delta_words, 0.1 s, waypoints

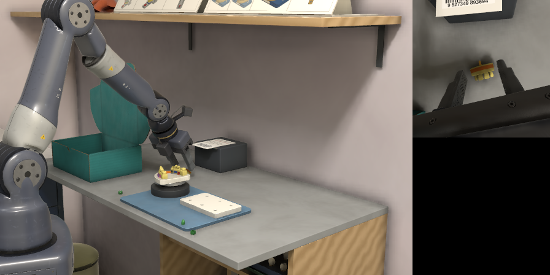R -68 445 1640, 32 84 45, 81 0 -58, 50. Camera 480, 0 22 98, 100 0 0

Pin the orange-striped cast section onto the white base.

R down 12 away 1 tipaway 0
